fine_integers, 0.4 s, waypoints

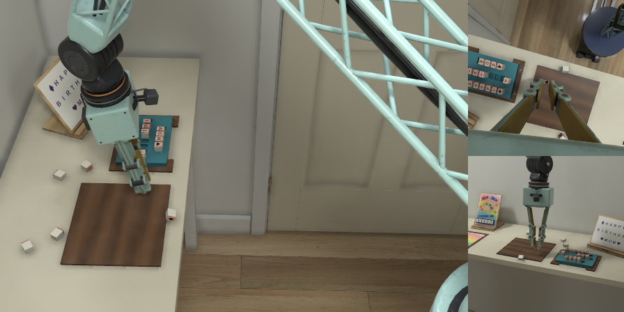R 610 -490 68, -16 -2 -99, -13 99 0, 17. Base. Camera 406 424 1035, 1 -71 -70, -100 -2 1
61028,-48975,6815,1916,-29736,161,1685,0,0,0

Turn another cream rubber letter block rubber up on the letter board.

61182,-49246,6756,-1830,-27894,-290,996,-54,1,-2
